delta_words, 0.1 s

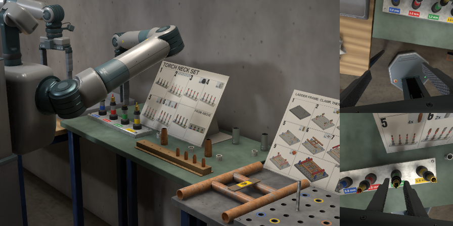R -198 634 2295, 0 100 0, 38 0 -93, 36. L -471 516 2253, 0 100 0, 83 0 -55, 128. Base. Camera 757, 0 29 96, 100 1 0

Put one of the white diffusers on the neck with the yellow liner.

R right 7 up 57 near 9 tipaway 0 L right 0 tipaway 0 B500500500
